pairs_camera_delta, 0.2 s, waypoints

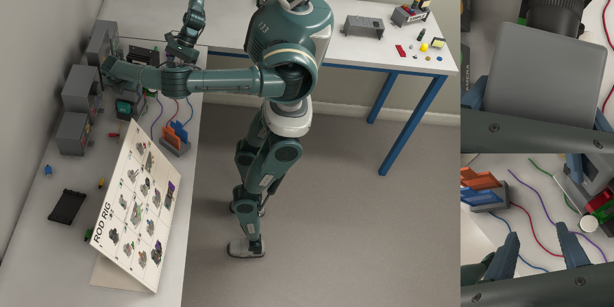R -206 -277 1574, -39 87 32, -82 -48 31, 47. L -374 -229 1595, 1 22 98, 97 23 -6, 82. Base. Camera 1226, 10 -63 -77

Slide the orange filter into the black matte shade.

R: position x=+7 y=+59 z=-26 rotation rx=+1.6 ry=+6.4 rz=+0.5 | L: position x=+1 y=+4 z=+12 rotation rx=-0.1 ry=+0.3 rz=+0.0 grip=-13 | base forward=+0 left=+0 turn_left=+0.0
